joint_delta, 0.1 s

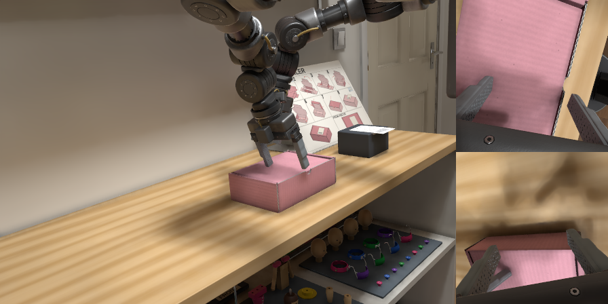R joints 90 4 -115 50 -52 24 -37, 676 -53 116, 7 31 -95, 5 -95 -31, 88. L joints 94 8 -121 81 -44 17 -100, 547 28 88, -8 -30 -95, -100 -3 10, 99. Torso joints 795. Base. Camera -101 793 384, 72 -65 -25, -68 -72 -9

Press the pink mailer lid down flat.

R491609579652500404531460 L509498506498489522508501 B500500500
